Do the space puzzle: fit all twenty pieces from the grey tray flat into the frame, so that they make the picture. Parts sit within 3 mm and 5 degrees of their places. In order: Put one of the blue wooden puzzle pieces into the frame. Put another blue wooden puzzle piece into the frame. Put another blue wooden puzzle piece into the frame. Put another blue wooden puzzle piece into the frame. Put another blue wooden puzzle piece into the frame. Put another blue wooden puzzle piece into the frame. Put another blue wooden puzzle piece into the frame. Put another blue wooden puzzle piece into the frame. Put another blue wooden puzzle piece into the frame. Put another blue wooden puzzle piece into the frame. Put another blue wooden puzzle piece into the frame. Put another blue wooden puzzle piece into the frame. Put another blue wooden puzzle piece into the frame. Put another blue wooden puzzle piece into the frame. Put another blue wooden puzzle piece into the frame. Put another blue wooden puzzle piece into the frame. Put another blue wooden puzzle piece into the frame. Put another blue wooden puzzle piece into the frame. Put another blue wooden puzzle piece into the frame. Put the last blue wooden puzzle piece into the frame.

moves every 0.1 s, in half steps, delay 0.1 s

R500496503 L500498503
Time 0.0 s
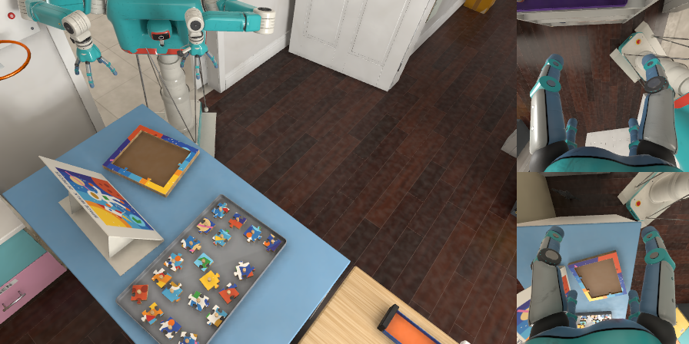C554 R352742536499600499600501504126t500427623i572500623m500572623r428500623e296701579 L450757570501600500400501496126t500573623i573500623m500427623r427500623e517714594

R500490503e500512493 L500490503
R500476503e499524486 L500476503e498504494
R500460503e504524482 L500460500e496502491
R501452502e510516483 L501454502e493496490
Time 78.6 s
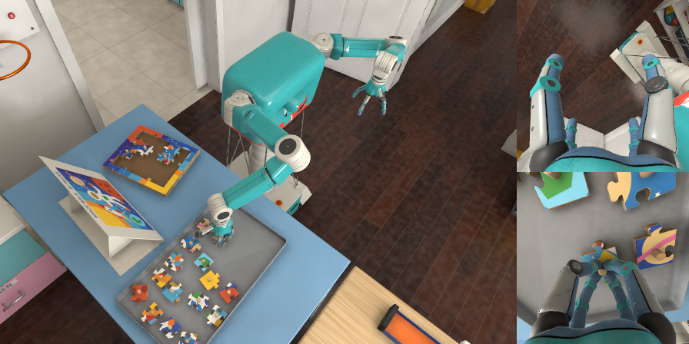C554 R483808397500600500515500599008t500489623i510500624m500510623r489500623e540722428 L631765531500600501436501423126t500573623i573500623m500427623r427500623e661737591

R496452501m500490494r512500494
R488450501
R478454504
R456466507500498500500
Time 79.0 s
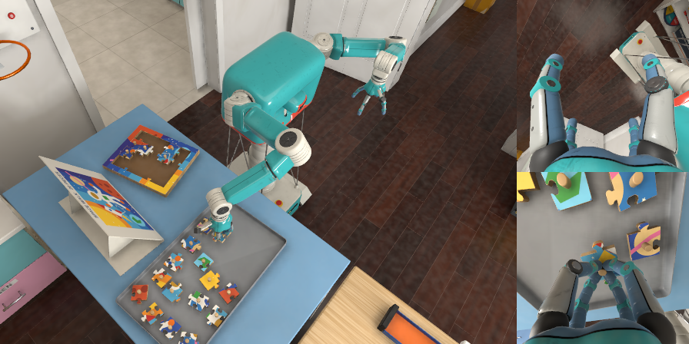C554 R482799397500600500515500599007t500490622i510500623m500510622r489500623e539716430 L631765531500600501436501423126t500573623i573500623m500427623r427500623e661737591

R433478513500496500500
R412488521500494500500e438488466
R399494534500494500500e423486462
R396496548500494500500
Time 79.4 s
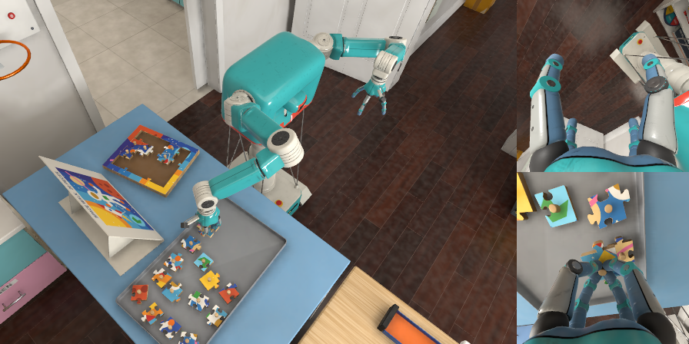C554 R469795400500600500512500599007t500490622i510500623m500510622r489500623e531713425 L631765531500600501436501423126t500573623i573500623m500427623r427500623e661738591

R397496559500494500500
R404496572500494500500
R411498586500494500500
R426498595500494500500e423486489
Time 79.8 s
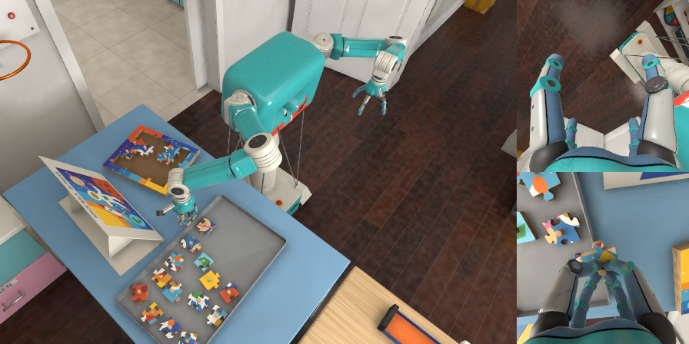C554 R448794412500600500508500600007t500490622i510500623m500510622r489500623e513711419 L631765531500600501436501423126t500573623i573500623m500427623r427500623e661737591

R437496604501494502500e425484495
R449496611501494502500e429490497
R461496614500492500500
R470498615500492500500
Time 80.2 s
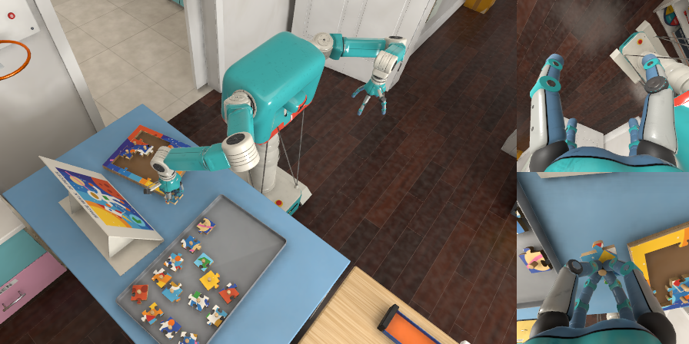C554 R434794434500600500503500600007t500490622i510500623m500510622r489500623e497709417 L631765531500600501436501423126t500573623i573500623m500427623r427500623e661737591

R476498618500494500500
R484498615501494502500
R491500610501494502500
R495502595502494499500
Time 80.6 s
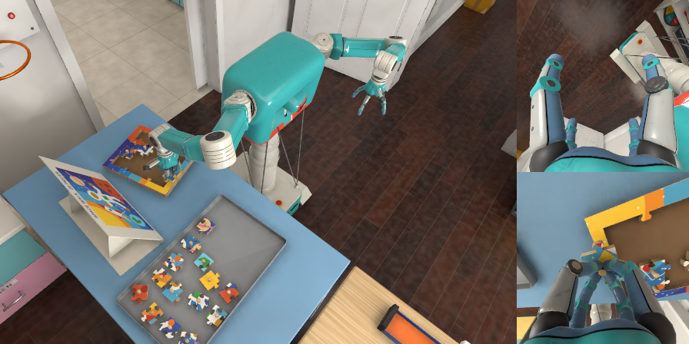C554 R430794459500600500499500600007t500490622i510500623m500510622r489500623e480709418 L631765531500600501436501423126t500573623i573500623m500427623r427500623e661737591

R498504580502494499500
R499506560
R502508543
R501508526
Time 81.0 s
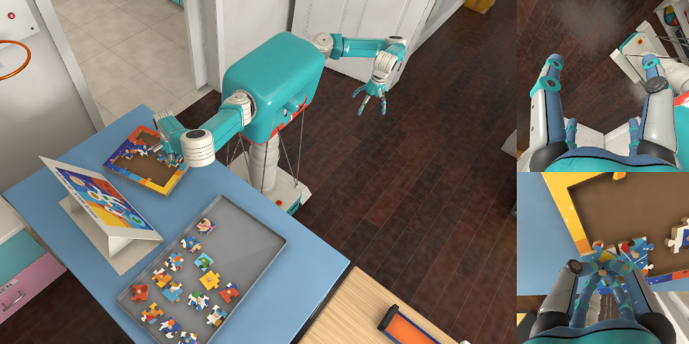C554 R430796477500600500495500600007t500490622i510500623m500510622r489500623e466711422 L631765531500600501436501423126t500573623i573500623m500427623r427500623e661737591

R501506514
R499506506500498500500
R498508501
R498508501
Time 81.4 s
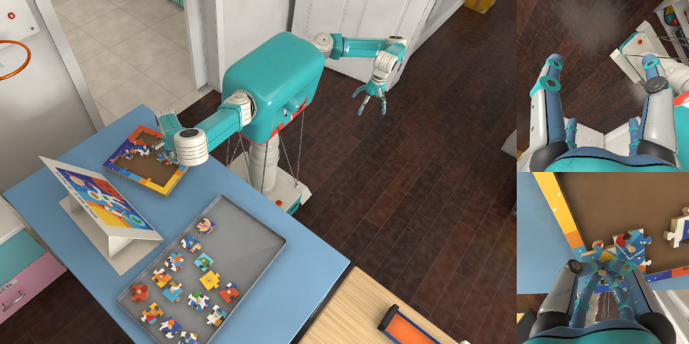C554 R430798480500600500494500600007t500490622i510500623m500510622r489500623e462712423 L631765531500600501436501423126t500573623i573500623m500427623r427500623e661737591

R500506500
R500504500
hold
R498500501t500506497m499490495r513499493
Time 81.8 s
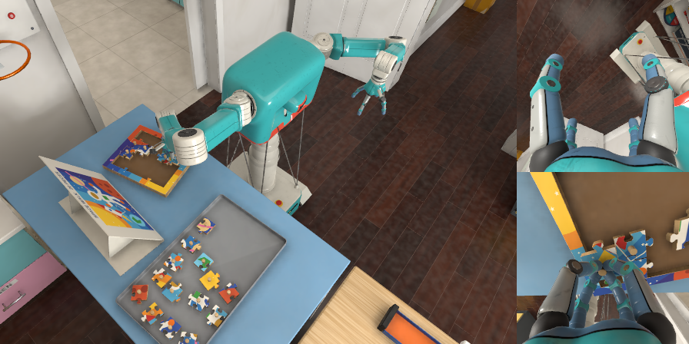C554 R430799480500600500494500600007t500490622i510500623m500510622r489500623e461713424 L631765531500600501436501423126t500573623i573500623m500427623r427500623e661737591

hold
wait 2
R500506500500502500500
R499514498
R497516500500502500500
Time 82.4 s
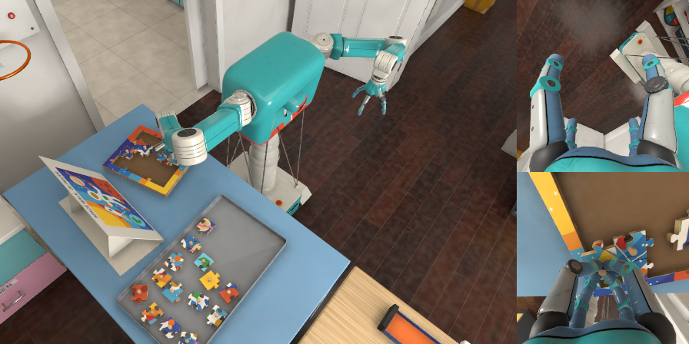C554 R430800480500600500495500600007t500489622i510500623m500510623r489500623e460713424 L631765531500600501436501423126t500573623i573500623m500427623r427500623e661737591

R498514501
R498512501
R500512500
R500512500
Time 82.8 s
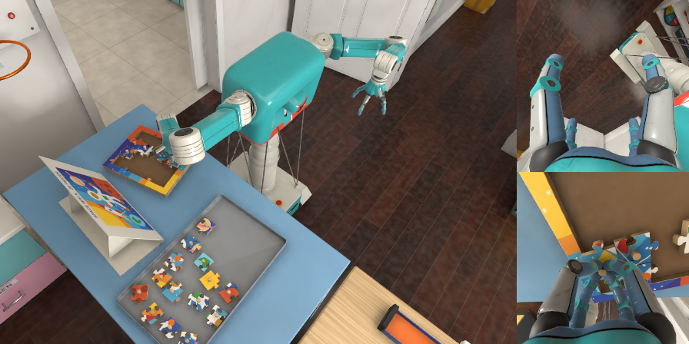C554 R430804480500600500495500600007t500489622i510500623m500510623r489500623e458713425 L631765531500600501436501423126t500573623i573500623m500427623r427500623e661737591

R498512501
R498512501
R500510500
R500506500
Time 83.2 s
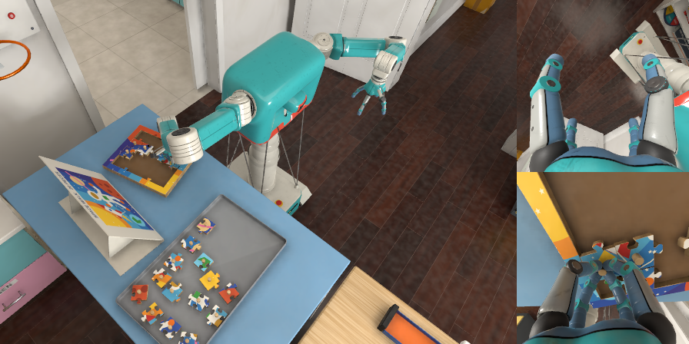C554 R430807480500600500496500600007t500489622i510500623m500510623r489500623e456714425 L631765531500600501436501423126t500573623i573500623m500427623r427500623e661737591

hold
Ri487499493m499491495r512499493
hold
Rt500505498i490499495m499493497r510499495
R500500500t500502499i497500498m500498499r503500498
Rt500499500i501500500m500501500r499500500
Rt500498500i502500500m500502500r498500500
R500498500t500496500i503500500m500503500r497500500
R498496501t500495500i504500500m500504500r496500500
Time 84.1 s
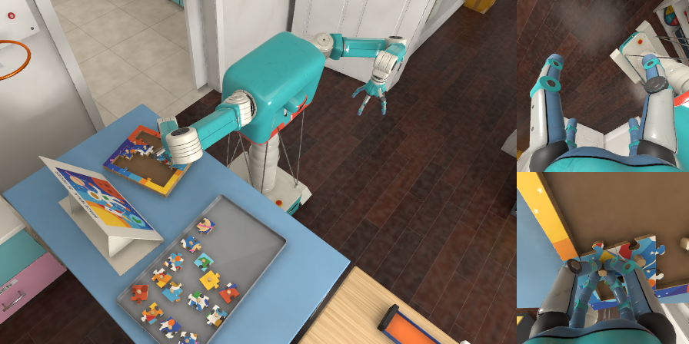C554 R430808480500600500495500600011t500488622i511500623m500512623r488500623e456714425 L631765531500600501436501423126t500573623i573500623m500427623r427500623e661738591

R500492503t500493500i509500500m500507500r493500500
R500486503i507500500
R500478500
R500472500
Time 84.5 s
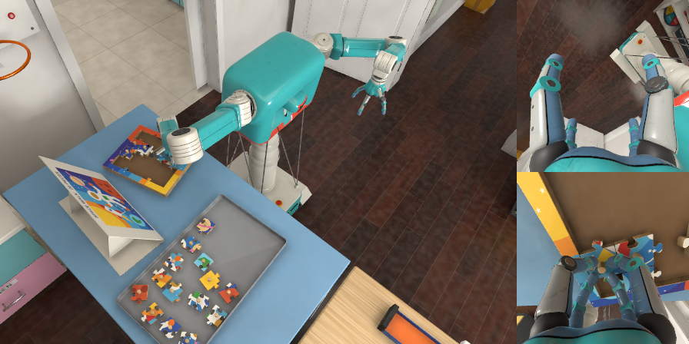C554 R430806480500600500495500600023t500481622i518500623m500518623r482500623e457714425 L631765531500600501436501423126t500573623i573500623m500427623r427500623e661737591

R498466497
R489466488t500500501
R479468474
R465480444
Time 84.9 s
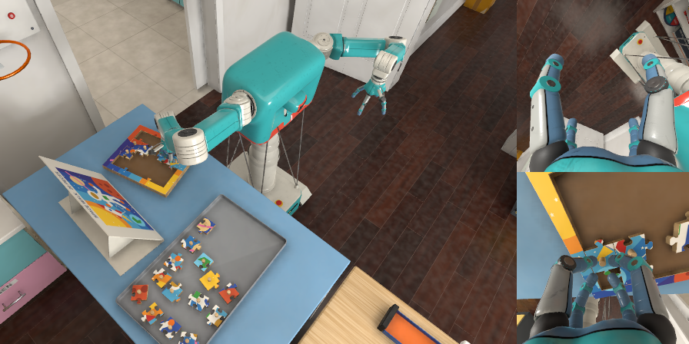C554 R428799479500600500496500600025t500480623i520500623m500519623r480500623e461712423 L631765531500600501436501423126t500573623i573500623m500427623r427500623e661737591

R458490417
R484496403
R521498409
R543498437
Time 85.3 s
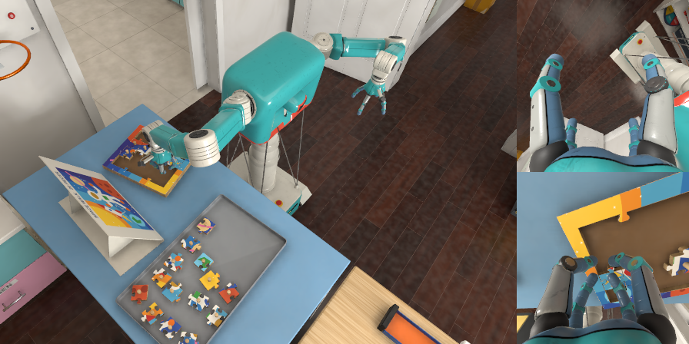C554 R423797461500600501495499600025t500481623i520500623m500519623r480500623e470710421 L631765531500600501436501423126t500573623i573500623m500427623r427500623e661737591

R547498469
R535498490
R522498496
hold
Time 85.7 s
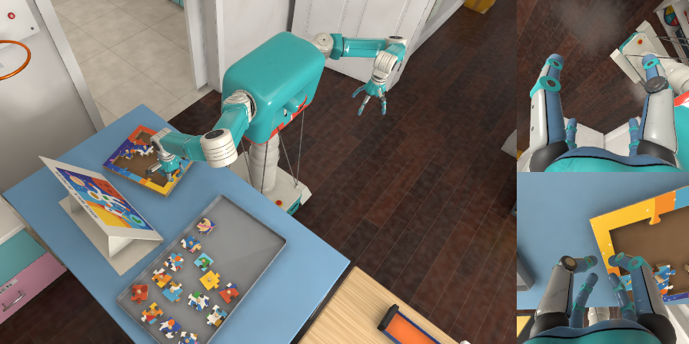C554 R432797454500600501496499600025t500481623i520500623m500519623r480500623e483707419 L631765531500600501436501423126t500573623i573500623m500427623r427500623e661737591

hold
hold
hold
B499500501
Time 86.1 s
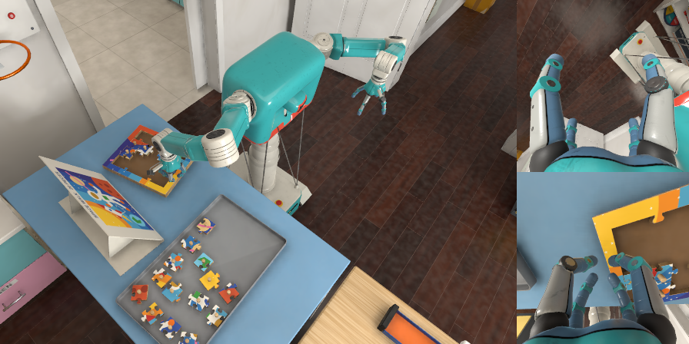C554 R432797454500600501496499600025t500481623i520500623m500519623r480500623e484707419 L631765531500600501436501423126t500573623i573500623m500427623r427500623e661737591

B492500507
B478500518
B464499531
R495500506 B453499542
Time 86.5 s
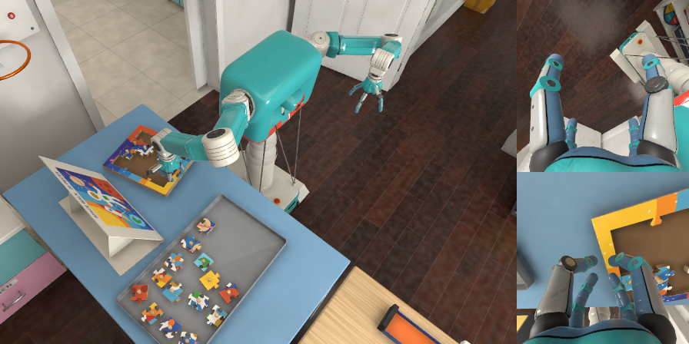C554 R430797455500600501492499600025t500481623i520500623m500519623r480500623e483707420 L627766537500600501438501421126t500573623i573500623m500427623r427500623e656737596

R500500500 L498496504 B446500549
B443501553
B444501557
R500498500 B452502554
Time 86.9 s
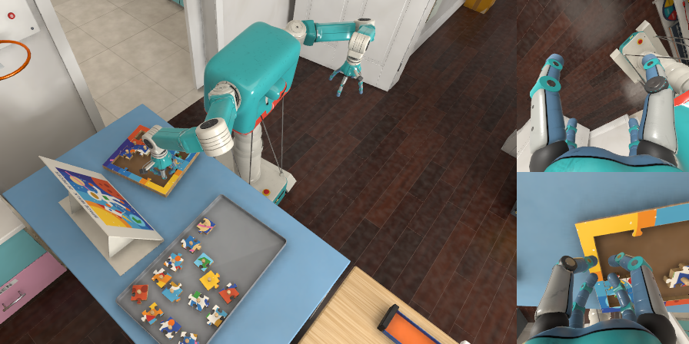C554 R422798458500600500482500598025t500481623i520500623m500519623r480500623e479707429 L608765562500600501447501415126t500573623i573500623m500427623r427500623e632737622

B464503549
B478503539
R502498499 B489503526
L502500496 B487503504
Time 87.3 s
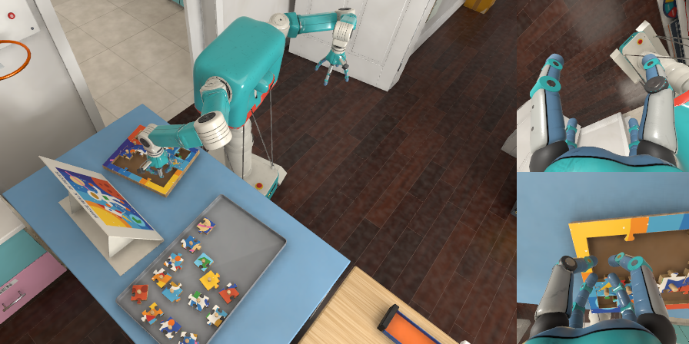C554 R420797458500600500474500596025t500481623i520500623m500519623r480500623e478707435 L597765577500600501454501411126t500573623i573500623m500427623r427500623e613737641

R496498501 B476503480
B465503467
B456501457
L502498499 B449501444
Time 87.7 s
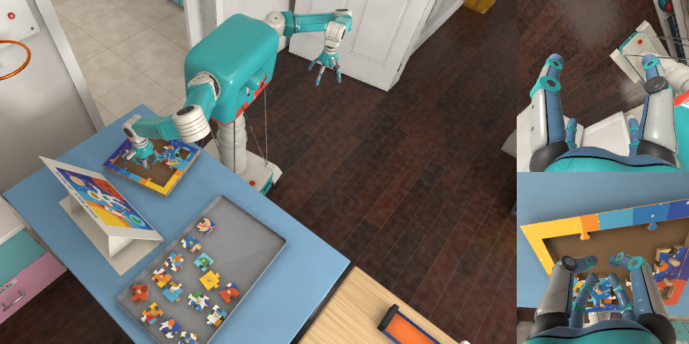C554 R400797472500600500482500598025t500481623i520500623m500519623r480500623e460707442 L586765575500600501447501415126t500573623i573500623m500427623r427500623e609737639

R498498501 L500498497 B445501433
L496496501 B445499431
B449497431
B457496433
